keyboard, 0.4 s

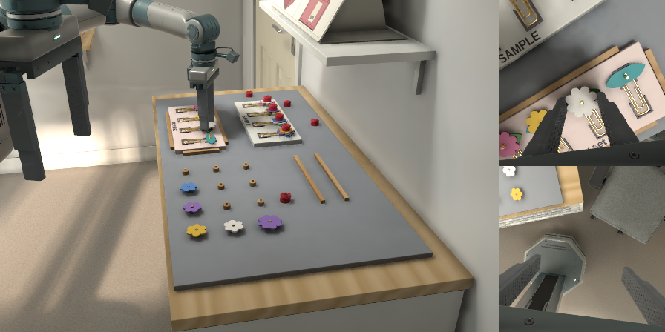R -261 305 645, 0 100 0, -15 0 -99, 128. L -123 567 1364, 0 100 0, -20 0 -98, 49. Base. Camera 616, 0 46 89, 100 1 0

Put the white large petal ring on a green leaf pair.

L> a1 f5 x3
